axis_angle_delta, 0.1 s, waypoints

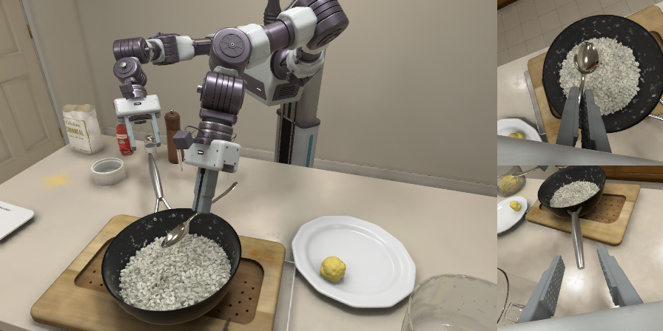R 608 282 158, 10 80 -60, 99 -13 -1, 50. L 592 601 162, 39 37 -84, 24 -92 -29, 6. Camera 747 1030 544, -44 -73 -52, -87 50 3

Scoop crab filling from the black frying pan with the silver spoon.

right position: 0.0 0.0 0.1
left position: 0.9 0.4 0.2; rotation: 0.13 0.04 0.99 1.4; gripper: 0.0
